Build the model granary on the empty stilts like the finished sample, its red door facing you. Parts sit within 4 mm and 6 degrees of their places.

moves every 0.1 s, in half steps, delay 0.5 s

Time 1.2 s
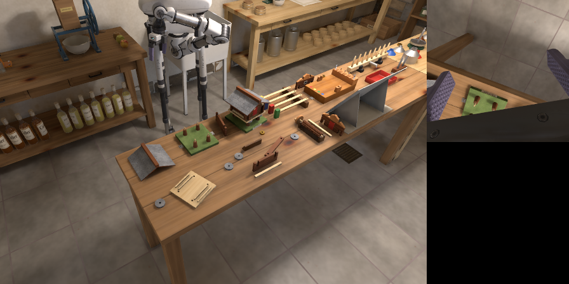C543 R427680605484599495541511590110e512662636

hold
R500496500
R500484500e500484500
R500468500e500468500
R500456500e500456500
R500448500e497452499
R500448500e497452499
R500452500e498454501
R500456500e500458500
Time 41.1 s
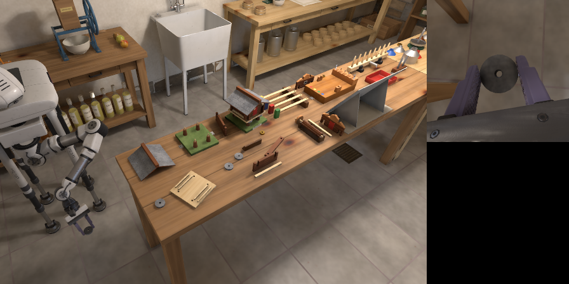C543 R344828432544580460433500426042e347745533

R500464500e500464500
R500464500e500464500
R500464500e500464500
R500466500e502464499
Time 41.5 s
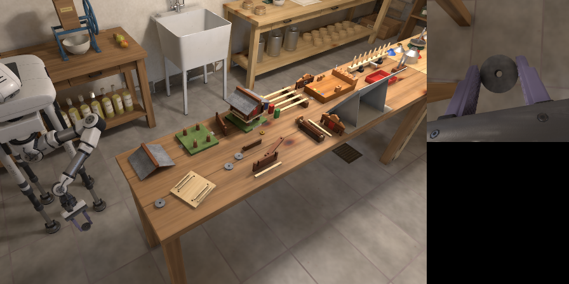C543 R344818432544580460433500426042e347736534

R500462500e502462499
R500458500e500458500
R500458500e500458500
R500458500e500458500
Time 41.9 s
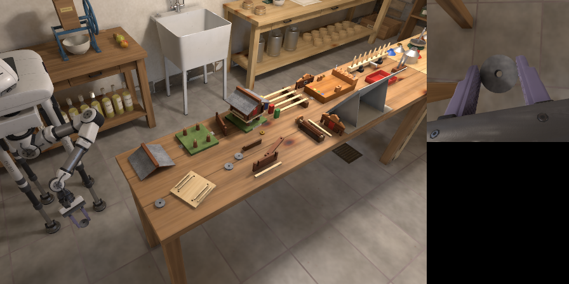C543 R344811432544580460433500426042e346728534

R500458500e500458500
R500460500e500460500
R500460500e500460500
R500460500e500460500
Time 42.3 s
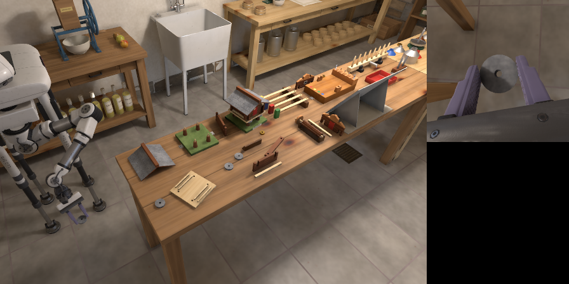C543 R344802432544580460433500426042e347719534

R500460500e500460500
R500460500e500460500
R500460500e500460500
R500458500e500460500
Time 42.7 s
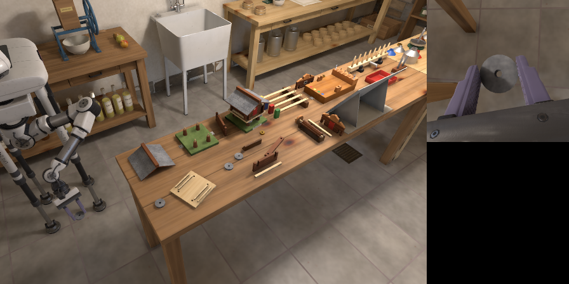C543 R344794432544580460433500426042e347711534

R500458500e500460500
R500460500e500458500
R500460500e500460500
R500460500e500460500
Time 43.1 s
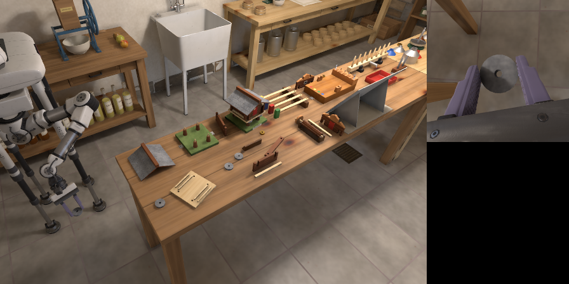C543 R344784432544580460433500426042e347702534

R500460500e500460500
R500460500e500460500
R500460500e500460500
R500462500e500462500
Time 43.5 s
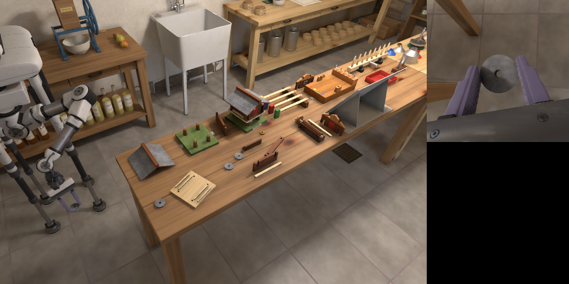C543 R344776432544580460433500426042e347694534

R500464500e500462500
R500464500e500464500
R500462500e500464500
R500460500e500462500
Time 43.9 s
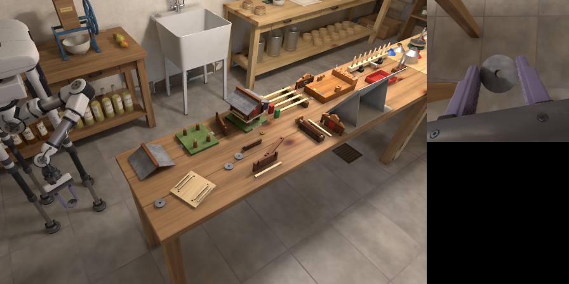C543 R344768432544580460433500426042e347685534

R500460500e500460500
R500460500e500460500
R500462500e500462500
R500462500e500462500
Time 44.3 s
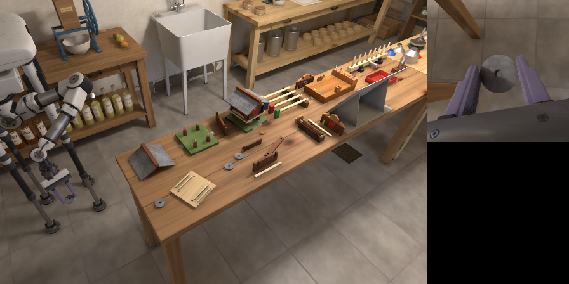C543 R344759432544580460433500426042e347677534

R500462500e500462500
R500462500e500462500
R500462500e500462500
R500462500e500462500
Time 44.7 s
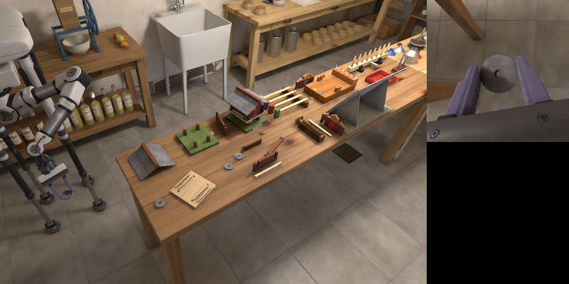C543 R344752432544580460433500426042e347669534

R500462500e500462500
R500466500e502464499
R500470500e504468498
R500478500e504474498
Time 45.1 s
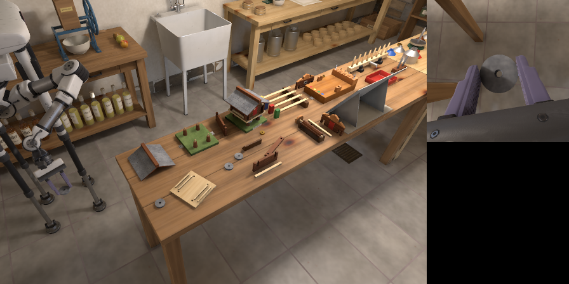C543 R344744432544580460433500426042e347661534

R500486500e502482499
R500492500
hold
hold
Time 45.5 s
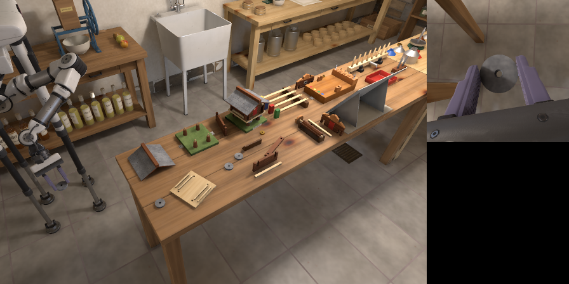C543 R344736432544580460433500426042e347654533

hold
hold
B500501500
B500504500
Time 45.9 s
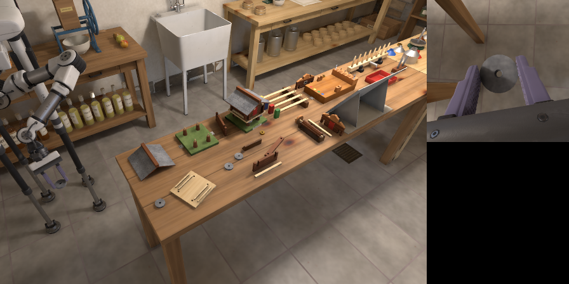C543 R344735432544580460433500426042e347651533

B500507500
B500511500
B499513500
B499516500
B499519500
B499522500
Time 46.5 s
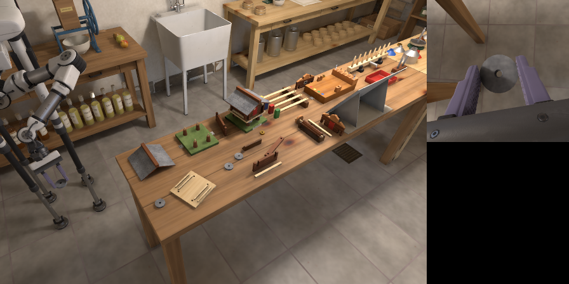C543 R346735433544580460433500426042e348651534

B499524500
B499527500
B499529500
B499532500
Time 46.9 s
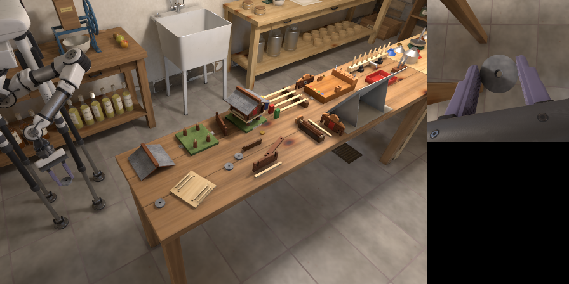C543 R351734437544580460433500426042e354651538

B499534500
B499536500
B499538500
B499539499
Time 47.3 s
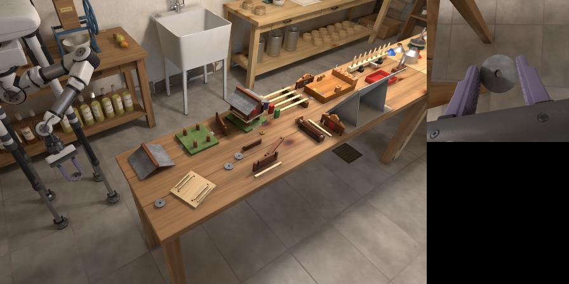C543 R361734444544580460433500426042e363651544

B499541499
B498542500
B498544500
B498545500
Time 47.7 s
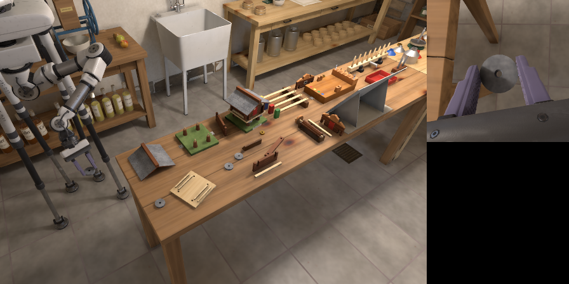C543 R372734452544580460433500426042e375651553

B499546500
B499546500
B498547500
B498547500
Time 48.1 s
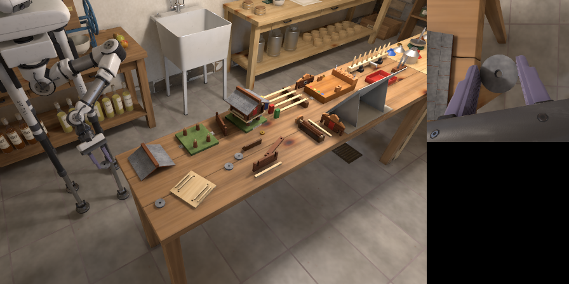C543 R386734462544580460433500426042e390651563

B498547500
B499547500
B499547500
B498546499
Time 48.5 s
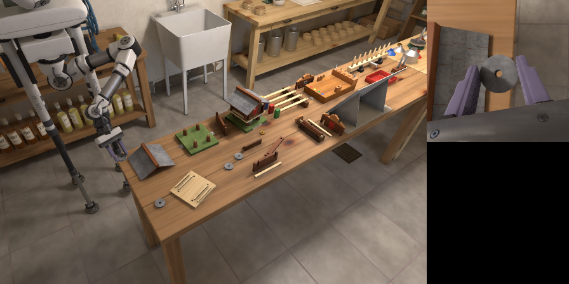C543 R403735472544580460433500426042e406651574

B498545499
B498544500
B499543500
B499542500
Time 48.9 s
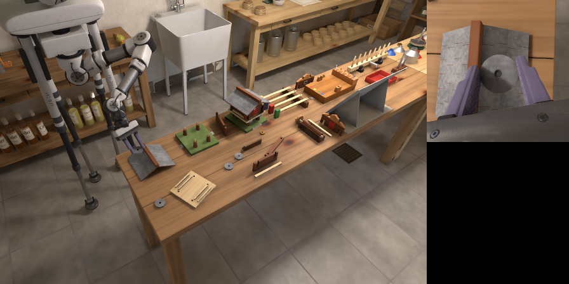C543 R419734484544580460433500426042e422651585

B499541500
B498540500
B498538500
B499535500
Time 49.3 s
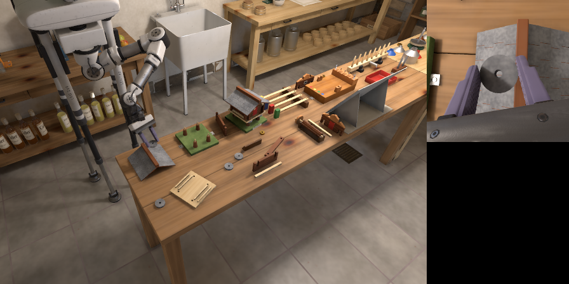C543 R434734494544580459432500426042e438651595

B499533500
B499531500
B499529500
B499526500
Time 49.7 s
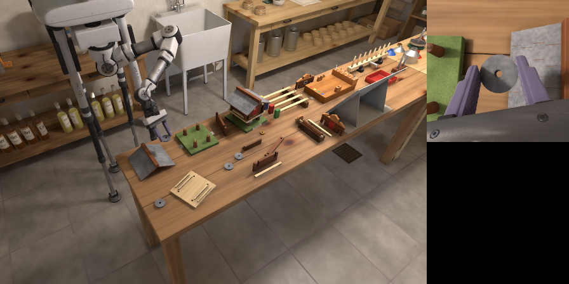C543 R448734504544580459432500426042e452651605

B499523500
B499521500
B499518500
B500516500
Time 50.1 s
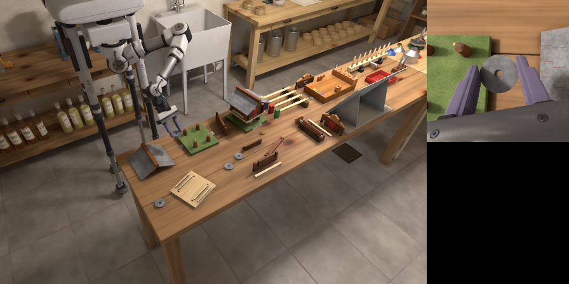C543 R459734511544580459432500426042e463651612

B500513500
B500510500
B500506500
hold
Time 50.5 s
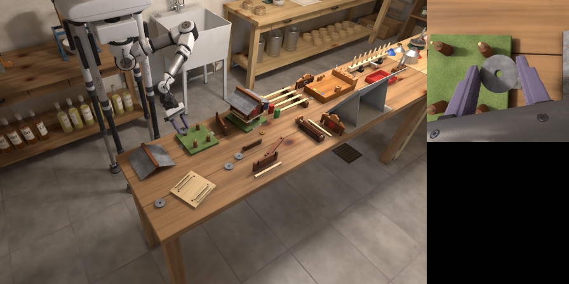C543 R467734517544580459432500426042e470651618

hold
hold
R503510501
R504520503
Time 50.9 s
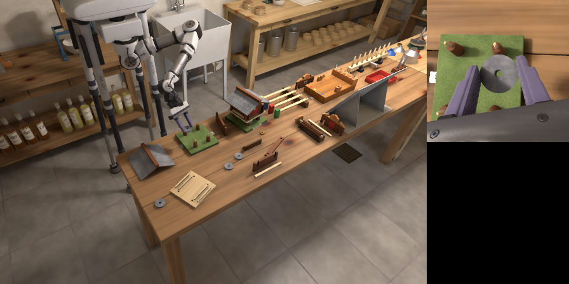C543 R470734519544580459432500426042e474651620

R503522501
R503518501
R503512501
hold
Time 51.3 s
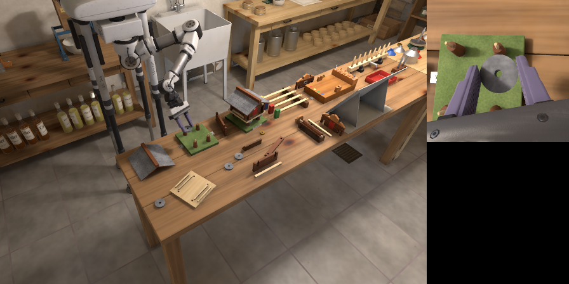C543 R471735519544580460432500426042e474652620

hold
hold
R507502492
R516504483
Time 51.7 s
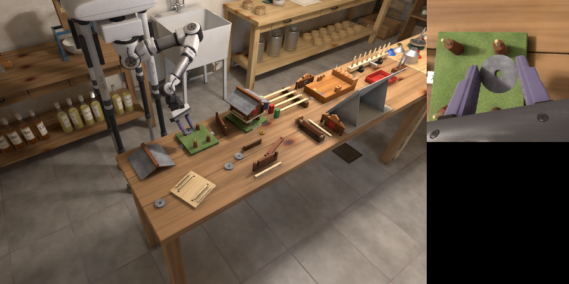C543 R471739519544580460432500426042e475655620

R523506475
R526506471e505504475
R525506474e505502478
R522506478499500498500e505504482
R516506483
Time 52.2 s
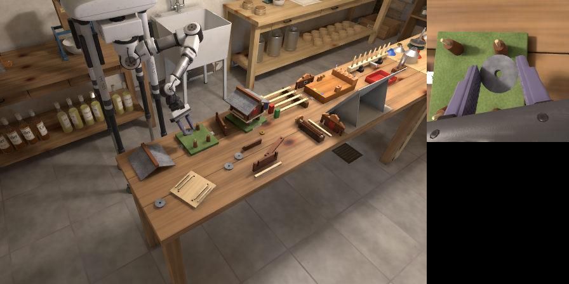C543 R472739518544580460432500426042e475656619

R510508488
R504510496
R502510499
R500512500
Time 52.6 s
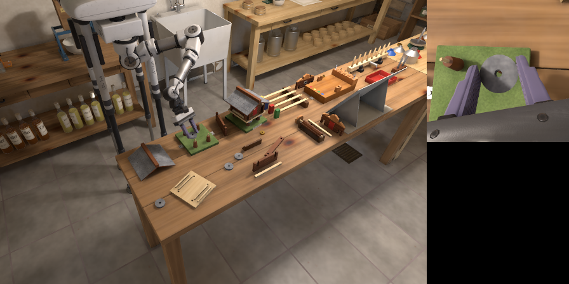C543 R477741513544580460432500426042e477657614

R500516500
R498518501
R500516500
R500512500
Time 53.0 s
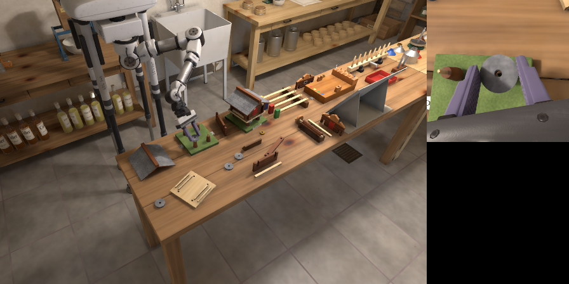C543 R479743511545580459432500426042e477659613

R500510500
hold
hold
hold
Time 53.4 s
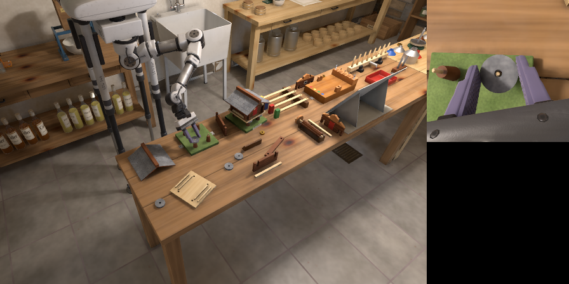C543 R479746511545580459432500426042e478662612

R500500500500500500514
hold
hold
hold
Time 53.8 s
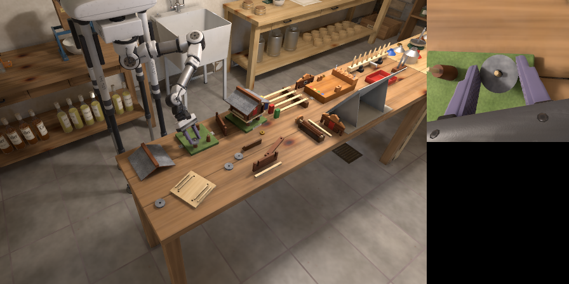C543 R479748511545580459432500426042e478663612

hold
hold
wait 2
R500478500500500500523
R497456495
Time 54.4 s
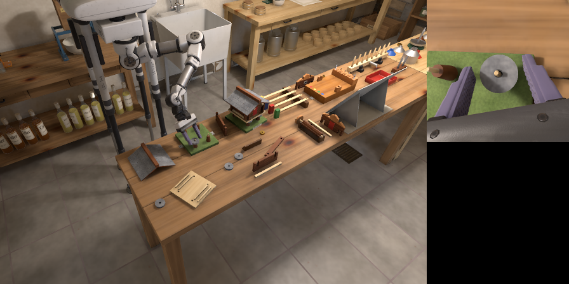C543 R479748511545580459432500426056e478663612

R486444471499504498500e495458480
R473448442499510498500e498462456
R463468416497514499500e504488431
R458492402496516497500e507512416
R454508398496518496500e506522410
R453516396496520496500
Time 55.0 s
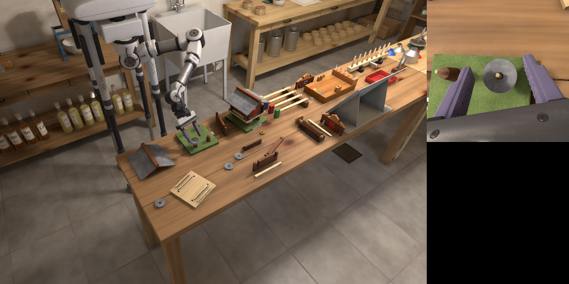C543 R478740508545579459432500427073e477657611

R453518396496522497500
R454520398495522498500
R454520398494522496500e489532419
R452520399494524496500e483526421
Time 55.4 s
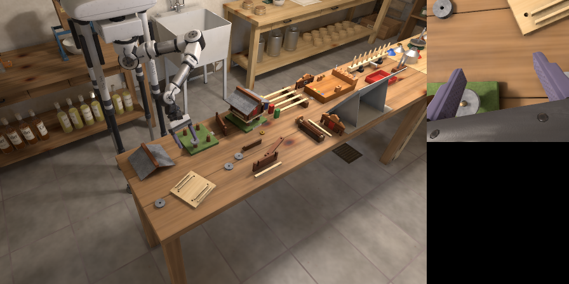C543 R470737489541577452424500435079e478658594

R452520399494522496500e479528421
R455520400495520498500e475532423
R455520402495518498500e472532425
R458518407495518498500e466526427
